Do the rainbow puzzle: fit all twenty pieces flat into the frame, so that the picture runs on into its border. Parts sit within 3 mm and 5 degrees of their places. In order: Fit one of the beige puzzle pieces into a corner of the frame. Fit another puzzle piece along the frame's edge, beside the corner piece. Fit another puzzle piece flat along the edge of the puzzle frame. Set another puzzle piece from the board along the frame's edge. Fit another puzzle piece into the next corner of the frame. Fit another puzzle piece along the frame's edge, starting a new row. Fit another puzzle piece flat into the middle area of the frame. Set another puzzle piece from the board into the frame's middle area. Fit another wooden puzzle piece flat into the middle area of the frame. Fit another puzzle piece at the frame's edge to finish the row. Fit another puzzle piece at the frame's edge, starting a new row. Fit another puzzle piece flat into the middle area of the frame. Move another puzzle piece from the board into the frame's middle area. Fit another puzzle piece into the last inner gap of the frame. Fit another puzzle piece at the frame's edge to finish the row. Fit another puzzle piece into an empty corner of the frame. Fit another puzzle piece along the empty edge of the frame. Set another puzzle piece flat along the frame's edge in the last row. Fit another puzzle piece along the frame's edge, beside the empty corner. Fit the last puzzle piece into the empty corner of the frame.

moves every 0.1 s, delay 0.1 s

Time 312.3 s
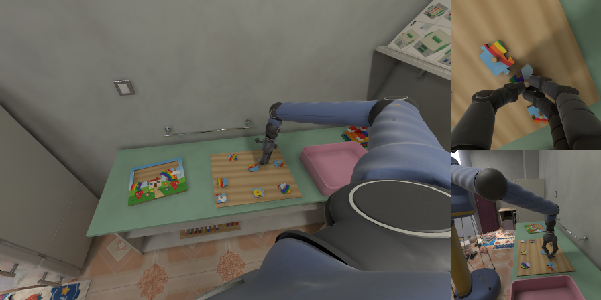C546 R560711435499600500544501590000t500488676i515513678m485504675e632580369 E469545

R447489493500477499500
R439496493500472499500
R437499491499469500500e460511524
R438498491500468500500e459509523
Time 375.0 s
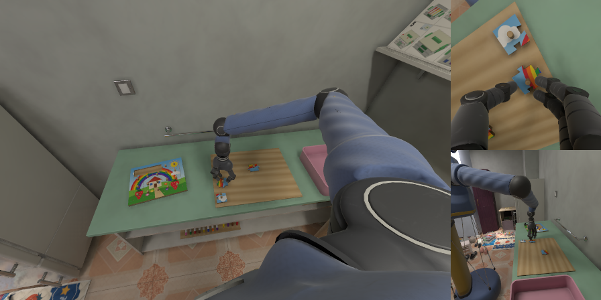C546 R496712398501600500410501543032t500472677i515526678m485526678e594585390 E469545

Rt500504500i500496500m500496500
R500503501t500505500i500495500m500495500
R500508504t500505500i500495500m500495500
R500509503t500505500i500495500m500495500
R499508500t500505500i500495500m500495500
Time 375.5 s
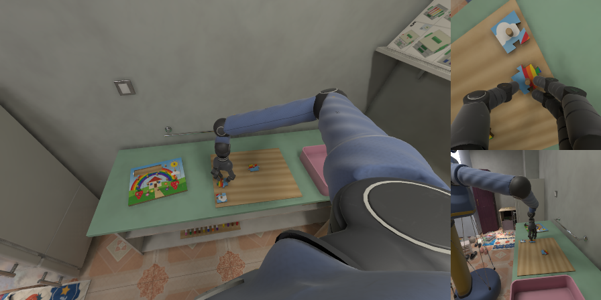C546 R496715400501600500410501543022t500477676i515522678m485522678e593586390 E469545

R500506499t500505500i500495500m500495500
R500503499t500505500i500495500m500495500
Rt500505500i500495500m500495500
Rt500505500i500495500m500495500
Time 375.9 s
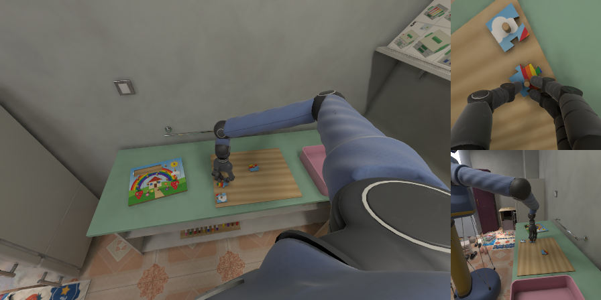C546 R496718400501600500410501543012t500482676i515517678m485517678e593587390 E469545

Rt500505500i500495500m500495500
Rt500502500i500495500m500495500
Rt500499500i500499500m500494500
Rt500503499i500498499m500499499
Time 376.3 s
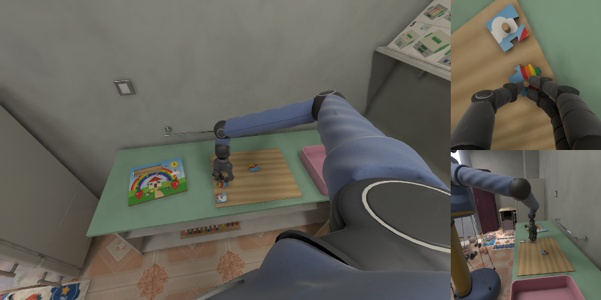C546 R496717400501600500410501543004t500486677i515513679m485511678e593587390 E469545

Rt500507497i500495498m500497498
Rt500511496i500492497m500496497
Rt500511496i500491497m500495498
hold
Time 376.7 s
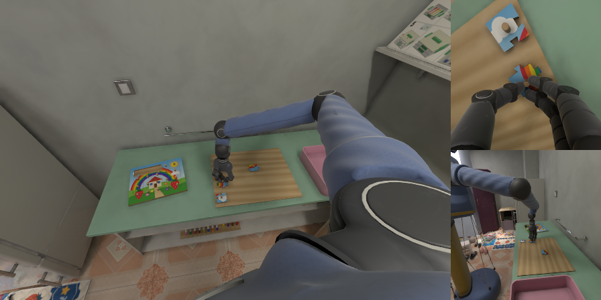C546 R496718400501600500410501543000t500488676i515513678m485507676e593587390 E469545

Ri500490496
R500499499500500500500t500508496
R500498499
R499490499e501494501
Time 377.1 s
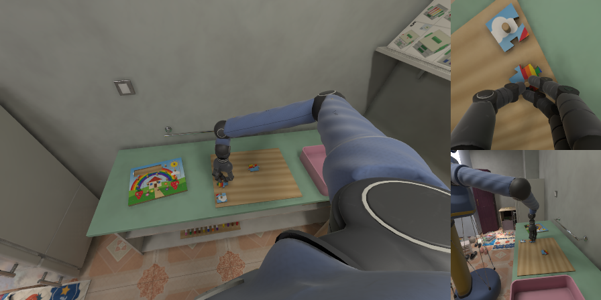C546 R496717400501600500410501543000t500489676i515514678m485504676e593587390 E469545

R496482499500499500500e499489503
R485477502500495500500e490491506
R471477506500491500500e476493510
R456484510500486499500e460498513
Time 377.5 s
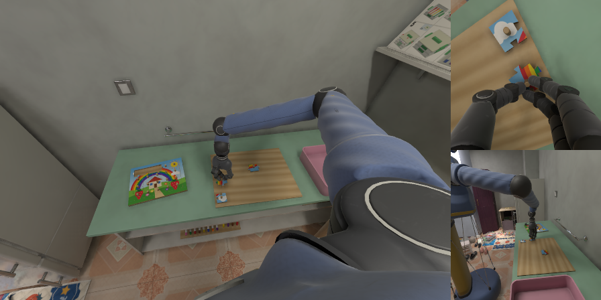C546 R493711400500600500408500540000t500489676i515514678m485504676e592584391 E469545

R446492512500482499500e448501514
R442498512500479500500
R443498513501478500500
R445497513501477500500
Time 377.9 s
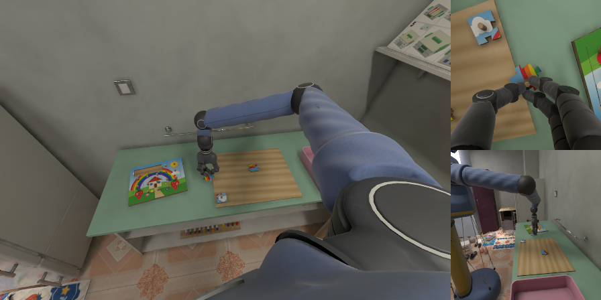C546 R469708406501600499401501511000t500489676i515514678m485504676e565583397 E469545

R445497512501477500500
R444498512501477500500e442497503
R443498512501477500500e440494501
R443498513501477501500
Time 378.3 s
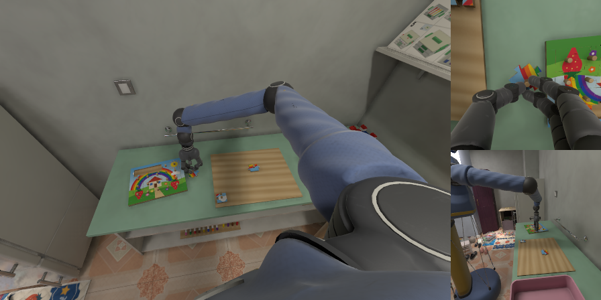C546 R444707412501600500403501475000t500489676i515514678m485504676e539582399 E469545

R444498512501477501500
R444498512501478500500
R444498512501477500500
R444498512501477500500
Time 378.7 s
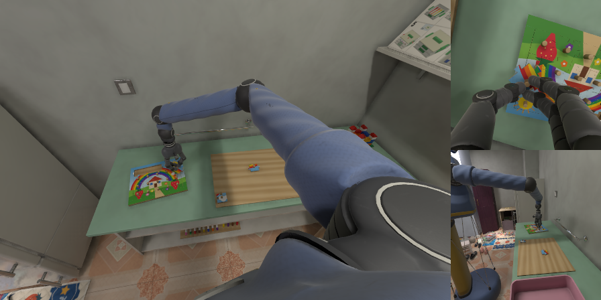C546 R422707418501600500415500447000t500489676i515514678m485504676e519580396 E469545

R445498513501478501500e432496480
R449499512501479501500
R454499510501481501500
R464504507501484500500
